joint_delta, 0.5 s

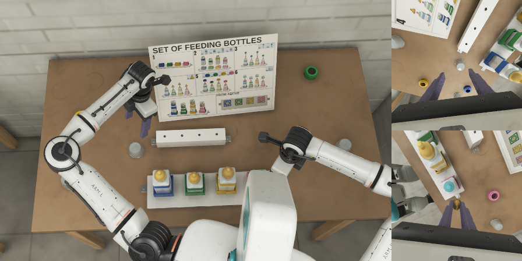R joints 109 17 -99 100 -73 84 4, 407 -24 154, 0 0 -100, 97 -24 0, 21. L joints 127 66 -128 93 102 -100 -11, 401 458 154, -21 12 -97, -53 -85 1, 75. Torso joints 321. Base. Camera -46 70 1446, 35 14 -93, 34 -94 -1

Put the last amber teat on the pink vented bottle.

R498410502467506481554495 L395602567286455578622500 B500500500
